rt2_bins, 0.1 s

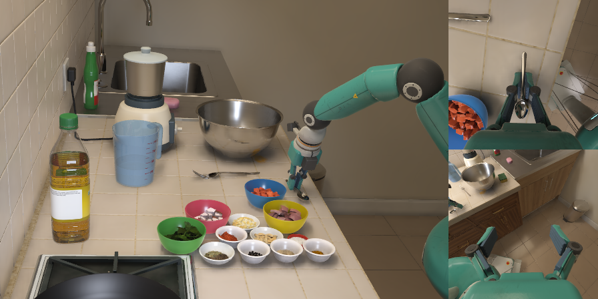R 317 -331 308, 83 19 -52, 21 -98 -3, 96. L 548 225 18, 27 -19 -94, -57 -82 0, 6. Camera -175 1521 696, 55 -74 -38, -78 -62 8

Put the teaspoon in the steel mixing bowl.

0 128 128 128 128 128 128 0 128 128 134 128 128 128 254
